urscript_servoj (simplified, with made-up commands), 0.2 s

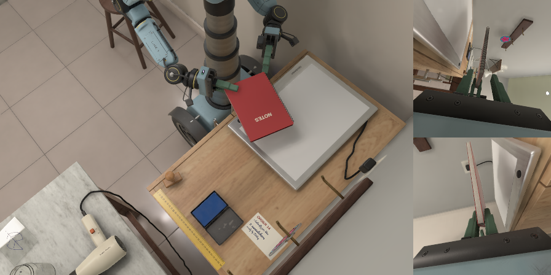R joints -50 -4 6 115 -59 42 -38, 234 -156 116, 88 47 -2, -1 -2 -100, 13. L joints -37 -7 -10 109 92 -51 158, 243 -18 116, 57 -82 0, -1 0 100, 40. Torso joints 363. Camera 618 -536 1055, -32 20 -93, 67 74 -8
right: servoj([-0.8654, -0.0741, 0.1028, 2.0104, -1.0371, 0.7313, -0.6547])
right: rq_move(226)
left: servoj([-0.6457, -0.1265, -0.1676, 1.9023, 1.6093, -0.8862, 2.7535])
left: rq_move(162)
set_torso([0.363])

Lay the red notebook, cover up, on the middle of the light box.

right: servoj([-0.8625, -0.0782, 0.1065, 2.0053, -1.0289, 0.7430, -0.6653])
right: rq_move(255)
left: servoj([-0.6085, -0.1504, -0.1938, 1.8734, 1.5751, -0.8614, 2.7676])
left: rq_move(166)
